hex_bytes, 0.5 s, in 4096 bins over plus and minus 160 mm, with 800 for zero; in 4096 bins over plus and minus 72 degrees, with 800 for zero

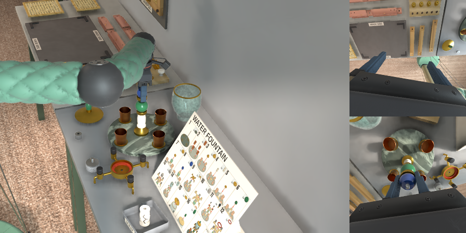R -69 994 1506, 0 100 0, 25 0 -97, 37. L -346 708 2036, 0 100 0, 11 0 -99, 110. Base. Camera 1185, 3 58 81, 100 -5 0

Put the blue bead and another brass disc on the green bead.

8017FD887800800800804800800800800800800000800800800
